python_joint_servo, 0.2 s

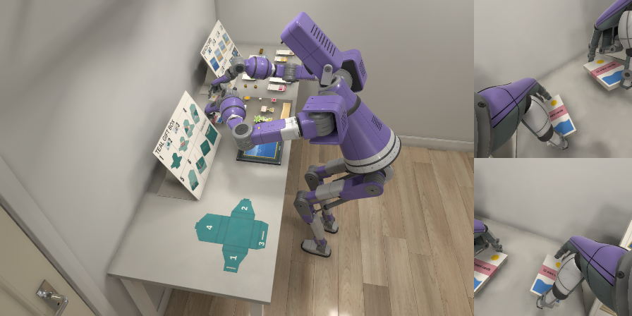R joints 97 22 -49 70 50 -67 32, 706 -80 51, -2 28 -96, 99 11 1, 59, tips 16 -4 124, 14 96 125, 6 45 63, -10 43 55. L joints 107 28 -78 87 43 -73 74, 655 58 26, 3 -15 -99, -99 -17 -1, 58, tips 15 2 125, 15 -99 125, 6 -44 72, -10 -40 63. Torso joints 315. Base. Camera -99 1292 1163, 32 -63 -71, -91 -42 -4
right.servo_j([1.697, 0.391, -0.848, 1.216, 0.877, -1.166, 0.564])
right.gripper.move(0.059)
right.move_thumb(0.016, -0.004, 0.124)
right.move_index(0.014, 0.096, 0.125)
right.move_middle(0.006, 0.045, 0.063)
right.move_ring(-0.010, 0.043, 0.055)
left.servo_j([1.873, 0.483, -1.357, 1.522, 0.747, -1.269, 1.296])
left.gripper.move(0.058)
left.move_thumb(0.015, 0.002, 0.125)
left.move_index(0.015, -0.099, 0.125)
left.move_middle(0.006, -0.044, 0.072)
left.move_ring(-0.010, -0.040, 0.063)
torso.move(0.315)
base.move(0.000, 0.000, 0.000)

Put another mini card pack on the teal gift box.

right.gripper.move(0.044)
right.move_thumb(0.016, 0.005, 0.126)
right.move_index(0.014, 0.087, 0.127)
right.move_ring(-0.010, 0.043, 0.056)
left.servo_j([1.920, 0.488, -1.363, 1.534, 0.788, -1.292, 1.294])
left.gripper.move(0.043)
left.move_thumb(0.015, -0.008, 0.126)
left.move_index(0.015, -0.088, 0.127)
left.move_middle(0.006, -0.044, 0.069)
left.move_ring(-0.010, -0.040, 0.061)
